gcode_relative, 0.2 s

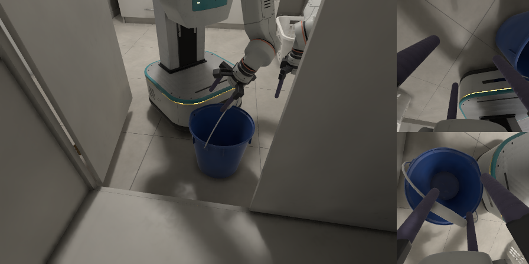R 431 -170 384, -42 -19 -89, -81 -36 46, 93. L 512 134 346, 0 0 -100, 0 -100 0, 116. Camera 927 -647 862, -58 42 -69, 59 81 0

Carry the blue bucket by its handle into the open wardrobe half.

T1 G91 G1 X-1.5 Y0.0 Z1.2 A-0.1 B0.2 C0.0 S93.0
